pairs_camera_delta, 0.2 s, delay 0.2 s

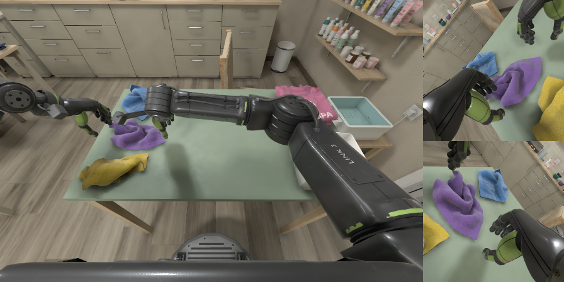R -174 -40 583, 0 61 79, -40 -72 56, 39, tips 15 19 125, 21 72 125, 4 74 125, -12 73 122, -27 75 109. L -376 -48 551, 0 61 79, -41 72 -56, 43, tips 15 -17 125, 21 -74 126, 4 -75 125, -12 -75 121, -28 -76 109. Base. Head 0 52. Camera 521, 0 -62 -79

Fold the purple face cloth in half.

R: position x=-12 y=+0 z=+1 rotation rx=+0.0 ry=+0.4 rz=+0.5 grip=-11 thumb thumb_x=+0 thumb_y=+6 thumb_z=-1 index index_x=+0 index_y=-4 index_z=+0 middle middle_x=+0 middle_y=-2 middle_z=-1 ring ring_x=+0 ring_y=+0 ring_z=+0 little little_x=+0 little_y=+0 little_z=+0 | L: position x=-10 y=-1 z=+0 rotation rx=-0.5 ry=-0.8 rz=-0.8 grip=-6 thumb thumb_x=+0 thumb_y=-4 thumb_z=+0 index index_x=+1 index_y=+1 index_z=+0 middle middle_x=+0 middle_y=+3 middle_z=+0 ring ring_x=+0 ring_y=+0 ring_z=+0 little little_x=+0 little_y=+0 little_z=+0
